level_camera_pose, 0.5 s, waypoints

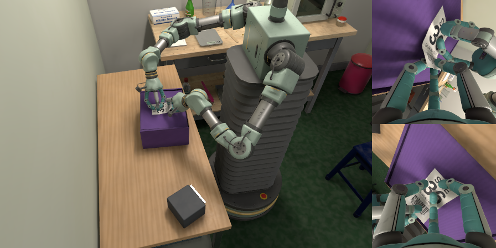R -150 954 1032, 13 88 -45, -25 47 85, 24, tips 0 -22 147, 17 9 145, -17 9 145. L -82 943 1045, -53 62 58, -80 -59 -11, 0, tips 0 9 146, 5 -3 145, -6 -3 146. Base. Camera 1941, 0 72 69, 100 1 0
R463739508513588455475547585024t500500500i500500500m500500500 L480736511447562558420441489000t500500500i500500500m500500500 B500500500

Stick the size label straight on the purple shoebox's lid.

R463740508514588455475547585034i504505503m495506503 L480736511447562558420441489008t500504500i504498500m496498501
